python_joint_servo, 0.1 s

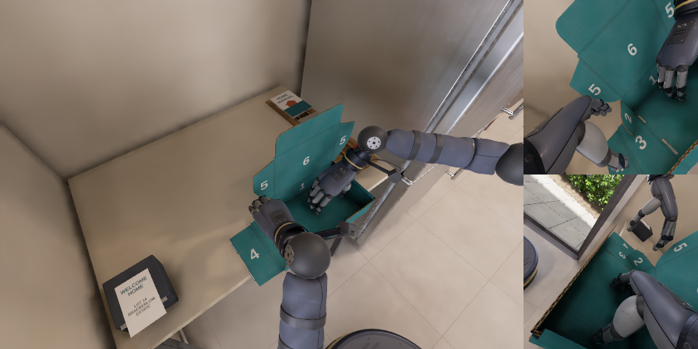R joints 60 34 -69 75 96 -63 -60, 571 -118 816, 4 1 -100, 5 100 1, 86, tips 15 -5 124, 21 96 126, 4 95 125, -13 97 122, -27 95 107. L joints 30 15 -32 110 10 -80 22, 580 87 898, 23 0 -97, -94 26 -22, 86, tips 15 3 124, 21 -98 126, 4 -97 126, -13 -107 121, -28 -101 104. Torso joints 671. Base. Camera 361 272 1474, 50 -35 -79, -59 -81 -2
right.servo_j([1.048, 0.596, -1.207, 1.303, 1.684, -1.093, -1.043])
right.gripper.move(0.086)
right.move_thumb(0.015, -0.005, 0.124)
right.move_index(0.021, 0.096, 0.126)
right.move_middle(0.004, 0.095, 0.125)
right.move_ring(-0.013, 0.097, 0.122)
right.move_little(-0.027, 0.095, 0.107)
left.servo_j([0.521, 0.270, -0.550, 1.913, 0.178, -1.401, 0.376])
left.gripper.move(0.086)
left.move_thumb(0.015, 0.003, 0.124)
left.move_index(0.021, -0.098, 0.126)
left.move_middle(0.004, -0.097, 0.126)
left.move_ring(-0.013, -0.107, 0.121)
left.move_little(-0.028, -0.101, 0.104)
torso.move(0.671)
base.move(0.000, 0.000, 0.000)

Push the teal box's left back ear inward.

right.servo_j([1.042, 0.572, -1.231, 1.263, 1.660, -1.096, -1.046])
right.gripper.move(0.087)
right.move_thumb(0.015, -0.003, 0.124)
right.move_index(0.021, 0.098, 0.125)
right.move_middle(0.003, 0.100, 0.127)
right.move_little(-0.028, 0.099, 0.105)
left.servo_j([0.489, 0.229, -0.541, 1.912, 0.037, -1.423, 0.497])
left.move_thumb(0.014, 0.004, 0.124)
left.move_index(0.021, -0.097, 0.126)
left.move_middle(0.004, -0.097, 0.125)
left.move_ring(-0.013, -0.104, 0.121)
left.move_little(-0.028, -0.105, 0.102)
torso.move(0.670)
